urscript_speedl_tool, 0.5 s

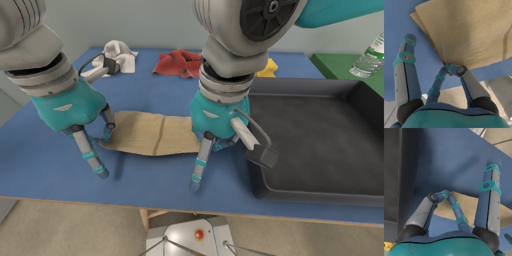R 38 238 148, 0 100 -1, -91 1 41, 0, tips 0 -5 125, 85 0 118, 0 7 124, -76 0 122. L -177 239 162, 1 100 0, 93 -1 37, 0, tips 0 3 124, 75 0 122, 0 -10 126, -75 0 121. Base. Head -9 52. Camera 279, 0 79 62, 100 0 0

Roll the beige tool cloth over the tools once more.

speedl(in_tool([0.004, -0.004, 0.007, 0.00, 0.00, 0.00]), a=5) # right
rq_move(255) # right
set_thumb([0.000, 0.000, 0.000]) # right
set_index([0.000, 0.000, 0.000]) # right
set_middle([0.000, 0.000, 0.000]) # right
set_ring([0.000, 0.000, 0.000]) # right
speedl(in_tool([-0.005, -0.008, 0.005, 0.01, 0.00, 0.10]), a=5) # left
rq_move(255) # left
set_thumb([0.000, 0.000, 0.000]) # left
set_index([0.000, 0.000, 0.000]) # left
set_middle([0.000, 0.000, 0.000]) # left
set_ring([0.000, 0.000, 0.000]) # left
set_base([0.000, 0.000, 0.000])
set_head([0.00, 0.00])
